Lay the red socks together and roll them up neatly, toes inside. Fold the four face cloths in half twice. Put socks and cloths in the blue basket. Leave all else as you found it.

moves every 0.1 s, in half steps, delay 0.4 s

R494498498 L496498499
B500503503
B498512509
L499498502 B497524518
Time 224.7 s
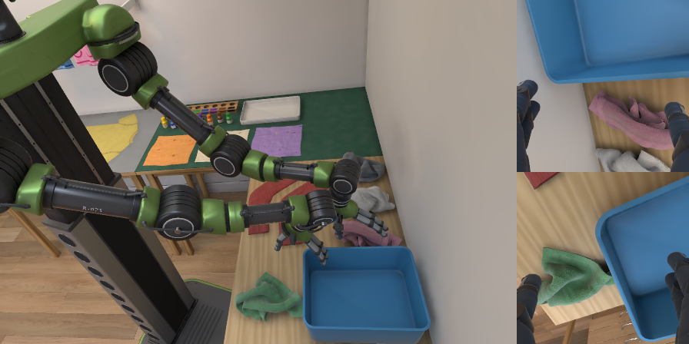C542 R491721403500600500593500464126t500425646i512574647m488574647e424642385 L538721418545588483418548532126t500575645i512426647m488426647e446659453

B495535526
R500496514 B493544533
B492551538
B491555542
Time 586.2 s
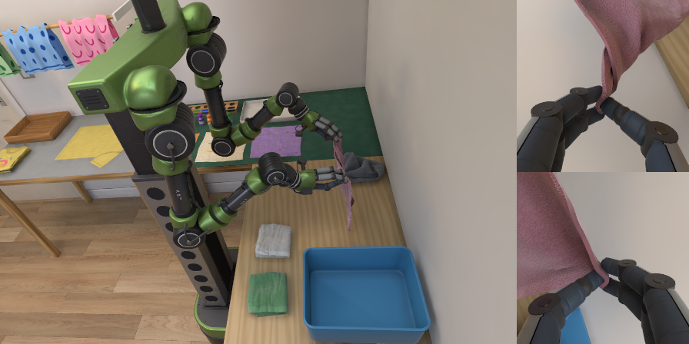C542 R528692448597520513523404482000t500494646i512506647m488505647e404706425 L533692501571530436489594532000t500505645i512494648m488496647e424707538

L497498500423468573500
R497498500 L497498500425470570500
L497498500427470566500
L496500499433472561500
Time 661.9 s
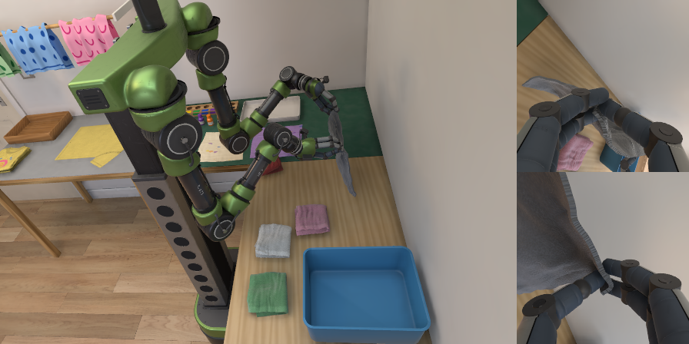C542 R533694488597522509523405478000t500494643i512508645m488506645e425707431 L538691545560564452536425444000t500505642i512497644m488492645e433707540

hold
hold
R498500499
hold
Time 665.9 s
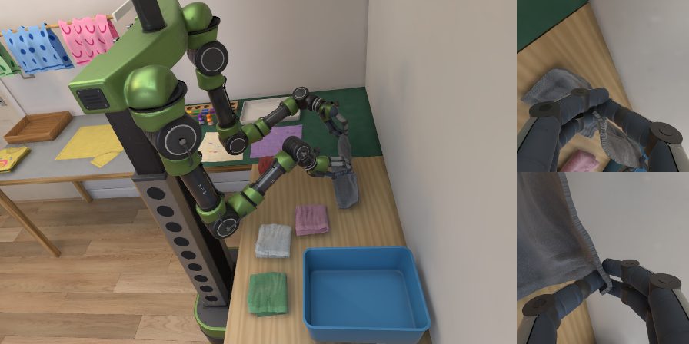C542 R542721487591540509541410488000t500494643i512507645m488506645e428707433 L548722544553573456554431451000t500505642i512497644m488492646e431707539

R542534495496502512500 L539534496502498504500
R541536494496502512500 L538534495
R539534496496502512500 L538534495500498503500
R539534496498500513500 L535534495500498503500
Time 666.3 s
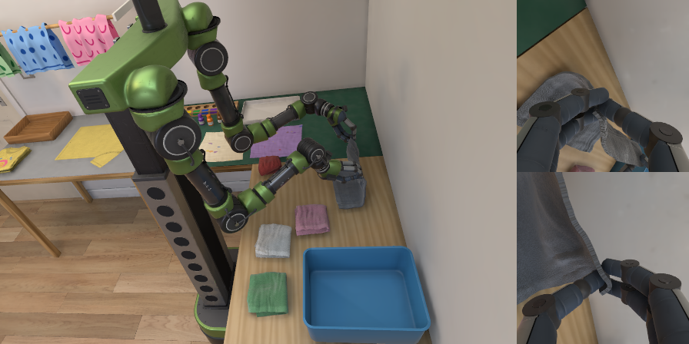C542 R550728486588547508547413490000t500494643i512507645m488506645e436706437 L556728543552573457555432451000t500505642i512497644m488492646e437707541

R538534495498500513500 L535532495502498504500
R535534495498502513500 L535532495502498504500
R532532496498502510500 L532528496
R522522496 L521520498
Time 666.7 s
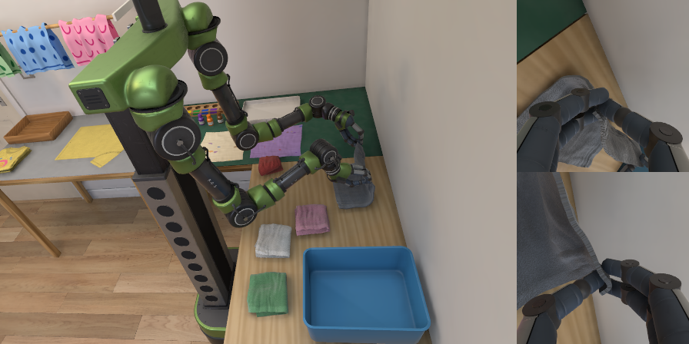C542 R558735486584553506553416491000t500494643i512507645m488506645e444704440 L563735543551575458557434451000t500505642i512497644m488492646e443706543

R511510498499500504500
hold
hold
R497498498
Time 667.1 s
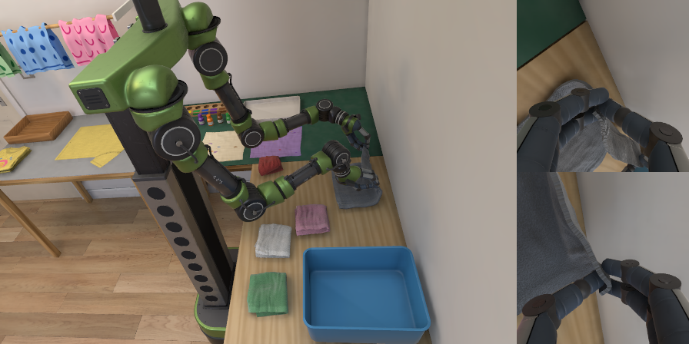C542 R564741485580559505559420491000t500494643i512507645m488506645e452701443 L569741542550576459559435451000t500505642i512497644m488492646e449705545

hold
hold
L500498497
hold
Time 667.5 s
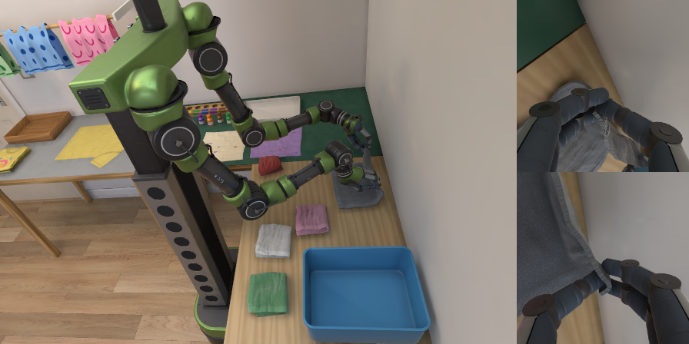C542 R565742485580560505561421492000t500494643i512507645m488506645e454700443 L570741542550576459558435451000t500505642i512497644m488492646e450705545

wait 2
R490500498499500502500 L484502499502500501500
R482504497499500504500 L470504498
R475506497498498506500 L458508497500500503500
R471508497499498509500 L455510498500500503500
R469508495499498509500 L455510498
R469510495499500509500 L455512498503500502500
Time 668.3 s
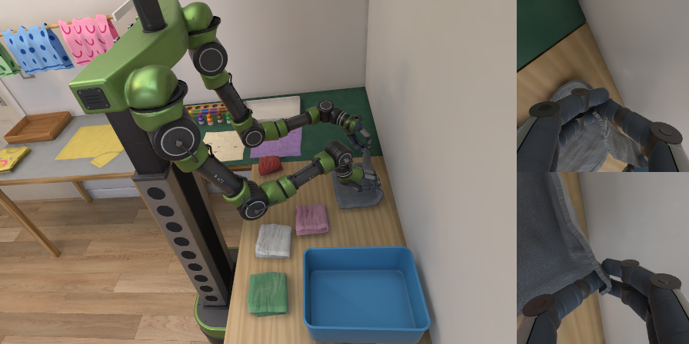C542 R564742485579561504561421492000t500494643i512507645m488506645e453700443 L568742542550577459559436451000t500505642i512497644m488492646e448705545

R469512495499500509500 L455512498
R466512496499500509500 L455512498503500502500
R465514495499500509500 L453514497502500504500
R462514495498500510500 L453514497502500504500
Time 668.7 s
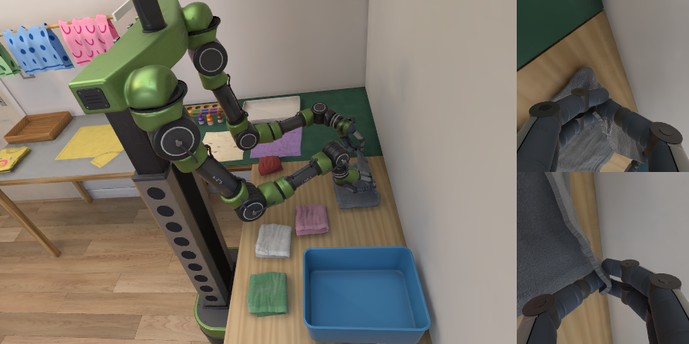C542 R560744484576565505565424493000t500494643i512507645m488506645e452701443 L561744542549577459560437451000t500505642i512497644m488492646e444706543

R460518494498500510500 L452518498504500505500
R457518495498500510500 L452518498
R457520495499500512500 L453518497504500505500
R459518496499500512500 L456516496504500505500
